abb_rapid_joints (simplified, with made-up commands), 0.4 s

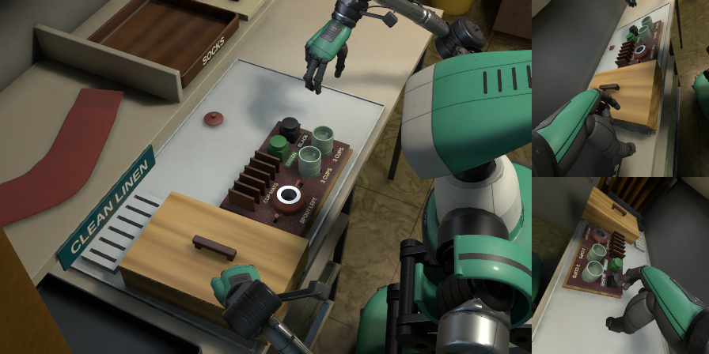R joints -7 80 60 121 117 -89 -23, 413 -321 958, 0 0 -100, 58 82 0, 62, tips 15 8 124, 24 85 125, 6 85 125, -10 40 66, -22 39 59. L joints 134 84 -90 110 123 -82 -34, 468 294 957, -1 -1 -100, -43 90 0, 48, tips 15 -4 124, 15 -89 125, 6 -44 74, -10 -40 66, -22 -39 60. Torso joints 102. Base. Camera 350 772 1866, 12 -64 -76, -98 -19 0
T_ROB_R: MoveAbsJ [-7.2,80.5,60.0,120.6,116.6,-88.9,-23.2], v10, fine, tool0;
T_ROB_R: g_MoveTo 61.8;
T_ROB_R: Set_thumb [15.0,8.3,124.4];
T_ROB_R: Set_index [24.0,84.7,125.2];
T_ROB_R: Set_middle [6.3,85.4,125.2];
T_ROB_R: Set_ring [-9.8,40.3,66.0];
T_ROB_R: Set_little [-21.7,39.4,59.3];
T_ROB_L: MoveAbsJ [133.9,84.1,-89.8,109.5,123.1,-82.1,-34.1], v10, fine, tool0;
T_ROB_L: g_MoveTo 47.5;
T_ROB_L: Set_thumb [14.6,-3.9,124.5];
T_ROB_L: Set_index [14.7,-89.4,125.3];
T_ROB_L: Set_middle [6.3,-43.5,74.3];
T_ROB_L: Set_ring [-9.7,-40.0,65.9];
T_ROB_L: Set_little [-21.7,-38.8,59.8];
Set_torso [102.1];
Set_base [0.0,0.0,0.0];

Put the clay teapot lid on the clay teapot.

T_ROB_R: MoveAbsJ [-7.2,80.4,60.0,120.5,116.5,-89.0,-23.4], v150, fine, tool0;
T_ROB_R: g_MoveTo 61.9;
T_ROB_R: Set_thumb [15.1,8.3,124.4];
T_ROB_R: Set_index [24.0,84.8,125.2];
T_ROB_R: Set_middle [6.2,84.7,125.2];
T_ROB_R: Set_ring [-9.8,40.4,66.2];
T_ROB_R: Set_little [-21.3,39.6,58.9];
T_ROB_L: MoveAbsJ [133.9,83.9,-89.8,109.5,123.1,-82.1,-33.9], v200, fine, tool0;
T_ROB_L: g_MoveTo 47.4;
T_ROB_L: Set_thumb [14.7,-4.1,124.5];
T_ROB_L: Set_index [14.7,-89.6,125.3];
T_ROB_L: Set_middle [6.3,-43.6,74.5];
T_ROB_L: Set_ring [-9.7,-40.0,66.0];
T_ROB_L: Set_little [-21.5,-39.3,59.7];
Set_base [-1.6,9.5,5.7];
